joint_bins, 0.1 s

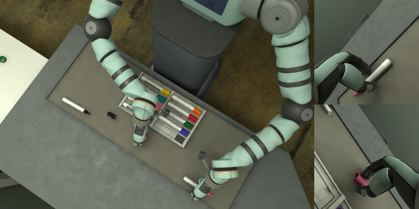R joints 65 13 -75 72 49 -73 89, 523 69 846, 0 0 -100, 97 24 0, 28, tips 12 19 105, 18 60 106, 4 60 106. L joints 35 52 -37 81 58 -59 46, 568 347 848, 0 0 -100, -100 0 0, 28, tips 13 -19 104, 17 -60 105, 3 -60 105. Torso joints 304. Base. Camera 556 161 1893, -16 -10 -98, -54 84 0

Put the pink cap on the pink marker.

128 127 128 127 127 129 128 89 128 128 128 128 128 128 128 128 128 128 127 128 127 127 129 128 90 128 128 128 128 128 128 128 128 128 128 128 128 128
